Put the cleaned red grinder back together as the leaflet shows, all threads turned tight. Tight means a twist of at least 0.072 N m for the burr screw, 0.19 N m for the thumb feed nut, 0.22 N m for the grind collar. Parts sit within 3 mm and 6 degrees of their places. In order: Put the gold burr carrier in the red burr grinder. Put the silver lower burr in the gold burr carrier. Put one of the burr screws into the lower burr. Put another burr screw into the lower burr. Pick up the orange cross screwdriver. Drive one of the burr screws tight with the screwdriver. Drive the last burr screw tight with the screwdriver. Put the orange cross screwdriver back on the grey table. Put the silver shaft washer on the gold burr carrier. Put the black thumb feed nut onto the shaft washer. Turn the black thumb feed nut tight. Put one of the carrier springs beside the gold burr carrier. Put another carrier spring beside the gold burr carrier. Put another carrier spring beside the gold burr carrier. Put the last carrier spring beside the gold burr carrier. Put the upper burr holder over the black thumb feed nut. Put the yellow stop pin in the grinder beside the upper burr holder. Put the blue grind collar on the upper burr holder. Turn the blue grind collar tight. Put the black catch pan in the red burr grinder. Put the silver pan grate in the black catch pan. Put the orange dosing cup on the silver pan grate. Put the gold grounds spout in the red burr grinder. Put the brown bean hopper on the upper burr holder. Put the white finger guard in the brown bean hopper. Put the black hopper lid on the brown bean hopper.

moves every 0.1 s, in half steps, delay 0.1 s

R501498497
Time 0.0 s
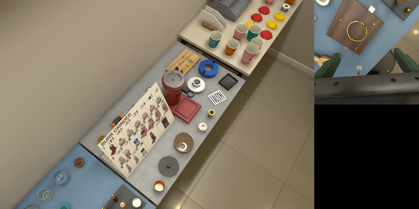C562 R416803226500600500600500508110e432713141

R501496497
R502486499e500488500
R502474499e500474500
R501462497e500462500
R501454497e499458498
R499446498e501456497
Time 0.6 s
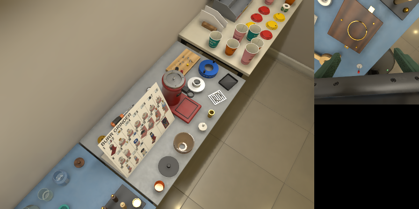C562 R416795226500600500600500508110e432706140

R502448499e501456497
R501454497e500456500
R501458497e500456500
R501456497e500458500
R502456499e500458500
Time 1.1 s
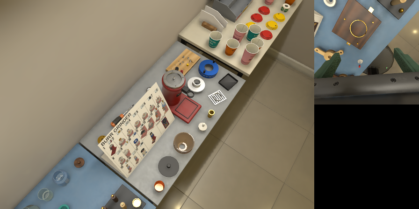C562 R416784226500600500600500508110e432694140

R502456499e500458500
R501456497e500458500
R501458497e500458500
R501458497e500458500
R501458497e500458500
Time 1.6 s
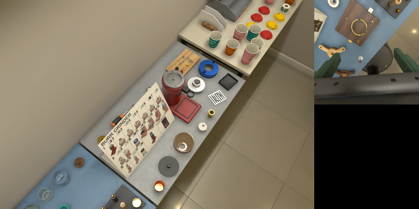C562 R416773226500600500600500508110e432683140

R501456497e500458500
R501456497e500458500
R502460499e500458500
R502468499e499460503
R501478497e499468503
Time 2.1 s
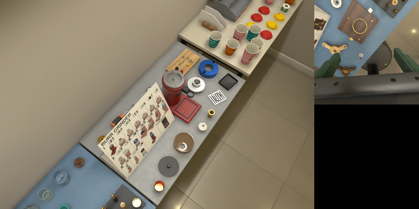C562 R416762226500600500600500508110e432672140

R501490497
hold
hold
hold
hold
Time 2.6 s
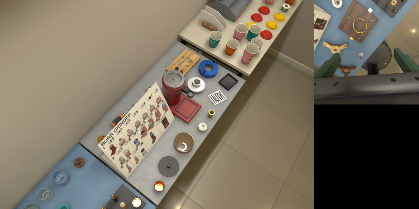C562 R416760226500600500600500508110e432670141

hold
B502498501
B505494503
B508489506
B511485508
B514482511
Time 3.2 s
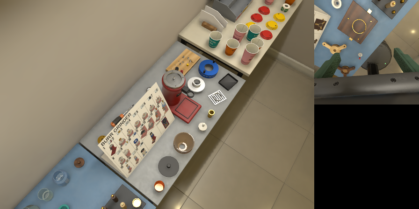C562 R419760228500600500600500510110e436670143

B517478513
B520474515
B523470516
B525467518
B528463521
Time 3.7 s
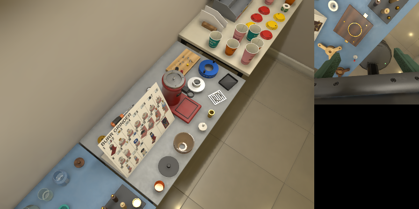C562 R426760235500600500599500515110e449670151

B531460523
B534457524
B536455526
B538452528
B539450529
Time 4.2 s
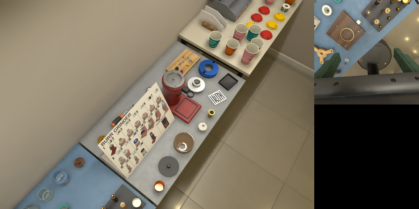C562 R438760248500600500597500524110e468670166

B541448529
B543446530
B544444532
B545443533
B546442533
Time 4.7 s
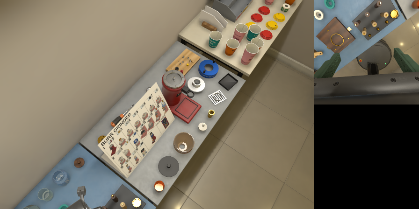C562 R452760265500600500594500535110e491670188

B547441534
B547441534
B548441534
B548440534
B547440534
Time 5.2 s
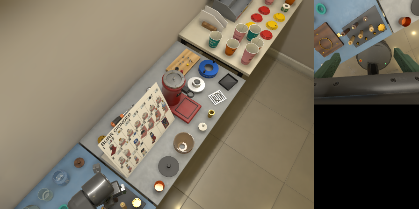C562 R465760288500600500588500548110e513670214

B546441534
B546443533
B545444532
B544445532
B543446531
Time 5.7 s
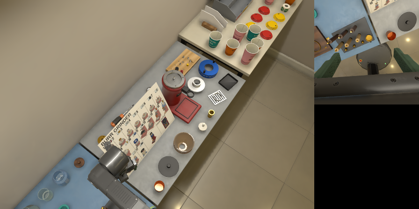C562 R474760307500600500582500557110e531670242

B541448530
B539450528
B537453527
B535455525
B533458524
